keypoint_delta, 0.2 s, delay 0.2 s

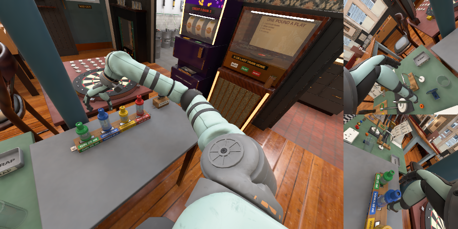R -250 353 396, 1 100 -6, -99 0 -17, 60, tips 12 3 104, 18 75 105, 4 75 106. L -482 233 28, 0 100 0, 79 0 -61, 81, tips 13 10 103, 18 -89 104, 3 -90 105. Base. Head -52 37. Camera 516, 7 67 74, 99 -11 0

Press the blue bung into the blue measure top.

R537458461504501500495501498t501500500i500500500m500500500 L500500500
